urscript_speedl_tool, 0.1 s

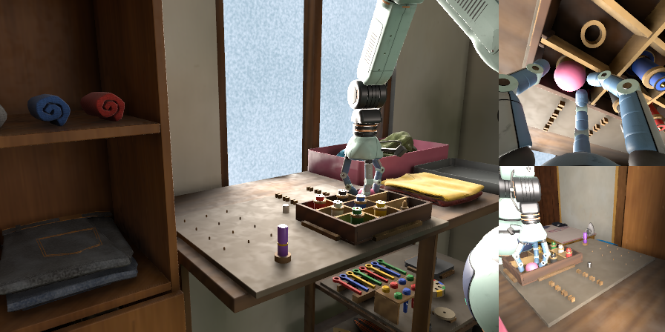R 290 307 1010, 0 100 1, -84 0 -55, 44, tips 0 -55 147, 15 8 146, -15 8 146. Base. Camera 366, 0 23 97, 100 2 0

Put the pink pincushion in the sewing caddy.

speedl(in_tool([0.031, 0.101, -0.115, 0.00, 0.00, -0.09]), a=5)
rq_move(176)
set_thumb([0.000, 0.021, 0.002])
set_index([0.000, 0.000, 0.000])
set_middle([0.000, 0.000, 0.000])
set_base([0.000, 0.000, 0.00])
